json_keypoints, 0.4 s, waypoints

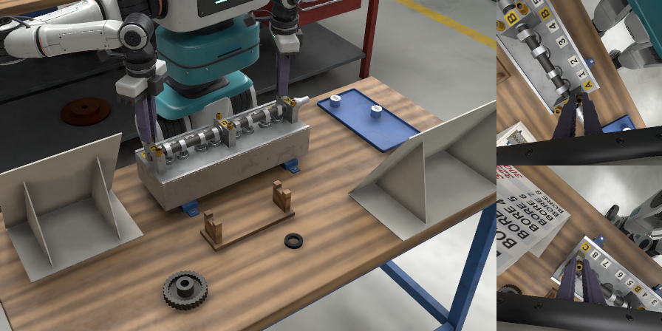R 289 -355 174, 1 -1 -100, -41 91 -1, 12. L 329 21 171, 0 0 -100, -88 48 0, 12. Base. Camera 1322 -900 995, -61 49 -62, 63 78 0
{"right": {"points": [288.0, -354.3, 294.2, 295.4, -369.9, 174.4, 282.1, -340.6, 174.1]}, "left": {"points": [328.5, 20.7, 291.2, 314.5, 28.6, 171.2, 342.7, 13.2, 171.2]}, "base": [0.0, 0.0, 0.000]}

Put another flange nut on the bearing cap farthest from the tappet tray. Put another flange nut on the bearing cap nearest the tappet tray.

{"right": {"points": [291.4, -358.0, 290.2, 296.0, -367.0, 170.2, 287.6, -348.5, 170.2]}, "left": {"points": [328.5, 20.5, 290.3, 320.0, 25.7, 170.3, 337.8, 15.8, 170.3]}, "base": [0.0, 0.3, 0.000]}
